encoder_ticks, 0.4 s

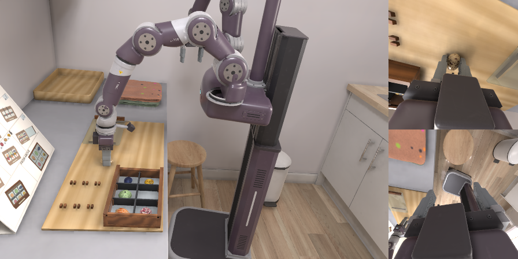R joints 47 5 13 133 0 28 8, 237 -378 1075, 0 0 -100, -83 -56 0, 94. L joints 10 46 48 64 0 22 8, 461 256 825, 1 0 -100, 31 -95 0, 31. Torso joints 800. Base. Camera 118 1144 1488, 3 -88 -47, -99 -10 12
2587,2109,2196,3562,2052,2372,2141,94,2157,2570,2600,2772,2047,2293,2145,31,800,0,0,2048

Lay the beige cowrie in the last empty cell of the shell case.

2587,2109,2196,3562,2052,2372,2141,94,2170,2450,2607,2855,2061,2320,2090,28,800,0,0,2048
